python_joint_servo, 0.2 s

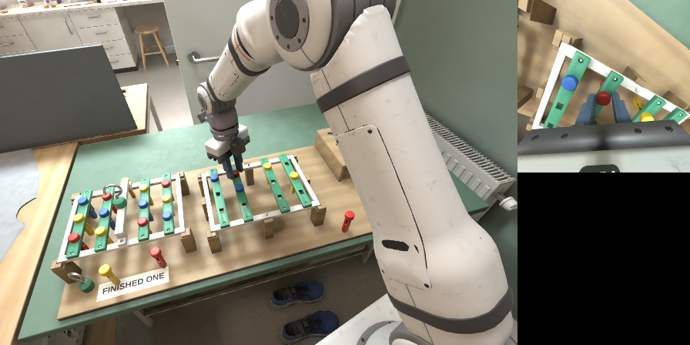R joints -5 37 95 -3 53 -15, 607 35 115, -10 -4 -99, 36 -93 1, 26. Torso joints 543. Base. Camera 104 221 632, 63 -33 -70, -49 -87 -3
arm.servo_j([-0.079, 0.648, 1.666, -0.044, 0.928, -0.261])
arm.gripper.move(0.026)
torso.move(0.543)
base.move(0.000, 0.000, 0.000)

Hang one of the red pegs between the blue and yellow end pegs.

arm.servo_j([-0.079, 0.648, 1.666, -0.046, 0.928, -0.261])
arm.gripper.move(0.036)
